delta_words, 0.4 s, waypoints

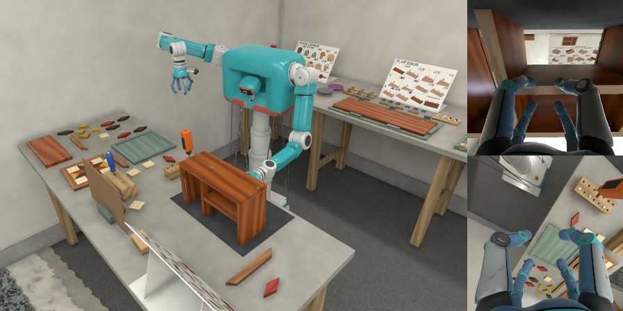R -281 623 1678, 0 100 1, -87 1 -49, 59, tips 0 -36 123, 36 0 123, 0 36 123, -37 0 123. L -5 861 1127, -71 -1 -70, 49 70 -51, 44, tips 0 29 123, 28 0 123, 0 -29 123, -29 0 123. Base. Camera 967, -1 52 85, 100 2 0

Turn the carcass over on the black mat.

R right 0 tipaway 0 open 1t500500500m500501500r500500500 L left 50 near 51 tipaway 0 open 1i500500500m500500500r500500500 B500500500
